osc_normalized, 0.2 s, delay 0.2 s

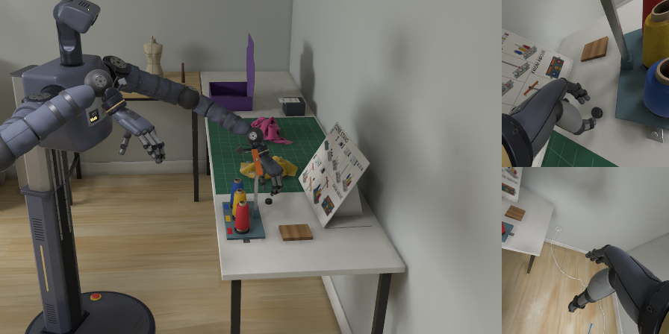R 440 -321 1248, 0 0 -100, 100 0 0, 96, tips 15 -12 123, 21 106 124, 4 106 125, -13 107 122, -28 104 102. L 654 349 841, 0 0 -100, -86 51 0, 38, tips 15 -20 125, 23 -73 125, 6 -73 125, -10 -40 66, -21 -39 60. Base. Camera 1103 -1666 1903, -23 88 -42, 96 26 2

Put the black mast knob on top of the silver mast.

[0.000, 0.000, 0.000, 0.000, 0.000, 0.000, -1.00, 0.000, 0.000, 0.000, 0.000, 0.000, 0.000, 0.000, 0.000, 0.000, 0.000, 0.000, 0.000, 0.000, 0.000, 0.000, 0.003, 0.001, -0.017, 0.000, 0.000, 0.000, 0.20, 0.000, 0.000, 0.000, 0.000, 0.000, 0.000, 0.000, 0.000, 0.000, 0.000, 0.000, 0.000, 0.000, 0.000, 0.000, 0.000, 0.000, 0.000]
